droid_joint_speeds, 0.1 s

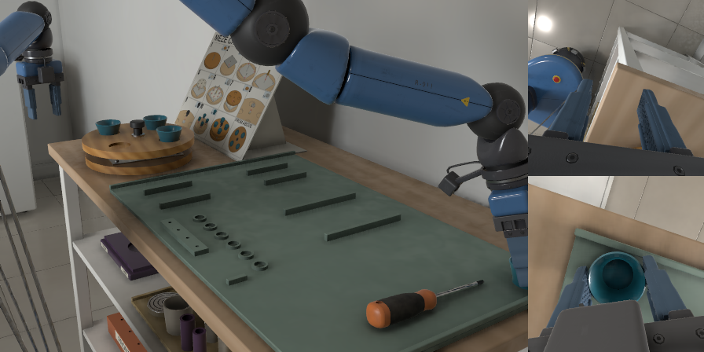R joints 44 42 34 -13 -60 39, 509 -682 34, 7 -33 -94, -98 -22 0, 56. L joints 36 10 96 0 -107 -131, 416 457 82, 0 0 -100, 100 -9 0, 50. Torso joints 818. Base. Camera -285 -901 429, 70 63 -34, 67 -74 0

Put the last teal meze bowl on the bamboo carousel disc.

[0.00, -0.17, 0.52, 0.04, -0.34, -0.08, 0.49, 0.00, 0.00, 0.00, 0.00, 0.00, 0.00, 0.47, 0.000, 0.000, 0.000, 0.00]
